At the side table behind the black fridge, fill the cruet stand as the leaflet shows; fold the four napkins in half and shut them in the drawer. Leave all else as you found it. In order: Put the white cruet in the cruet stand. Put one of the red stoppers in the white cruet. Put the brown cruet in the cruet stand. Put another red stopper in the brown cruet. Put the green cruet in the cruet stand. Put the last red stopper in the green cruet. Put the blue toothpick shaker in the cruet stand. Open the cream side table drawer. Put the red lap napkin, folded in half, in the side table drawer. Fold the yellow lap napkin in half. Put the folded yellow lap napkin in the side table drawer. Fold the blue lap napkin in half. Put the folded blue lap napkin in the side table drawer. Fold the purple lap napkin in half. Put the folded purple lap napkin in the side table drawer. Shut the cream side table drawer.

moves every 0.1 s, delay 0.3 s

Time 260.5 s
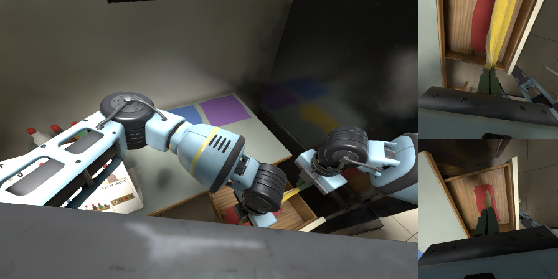C549 R577623301500600500540500408002e639562254 L530628281500600500540500408002e461556312 E505550

R509500482 L507500483
R507500485 L506500486
R505500490 L504500490
R504500493 L503500494
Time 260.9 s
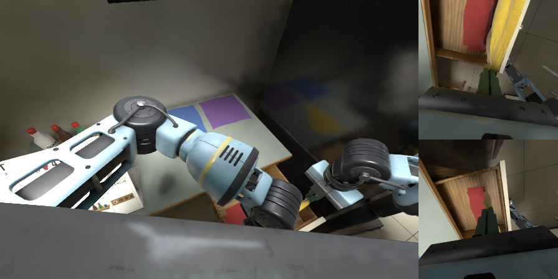C549 R582622293500600500540500408002e643559246 L534628273500600500540500409002e467558310 E505550

hold
L500500499
hold
hold
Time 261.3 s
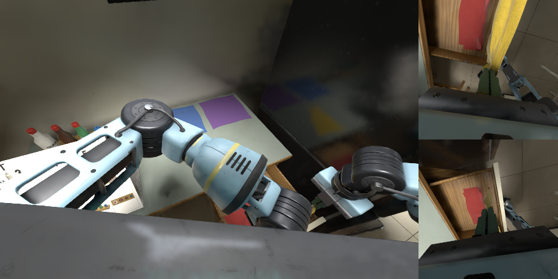C549 R583622289500600500540500408002e644558242 L535628270500600500540500409002e470558309 E505550

hold
hold
hold
hold
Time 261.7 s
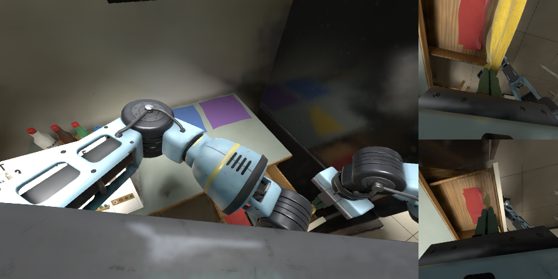C549 R583622289500600500540500408002e644558242 L535628270500600500540500409002e470558309 E505550

hold
hold
hold
R500502500 L499503500
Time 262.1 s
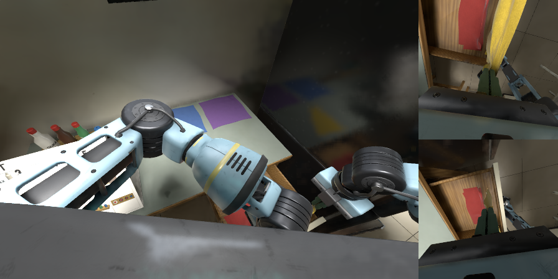C549 R583622289500600500540500408002e644558242 L535628270500600500540500409002e470558309 E505550

R500505501 L499505500
R500509501 L499509501
R500512501 L499512501
R500515502 L499515501
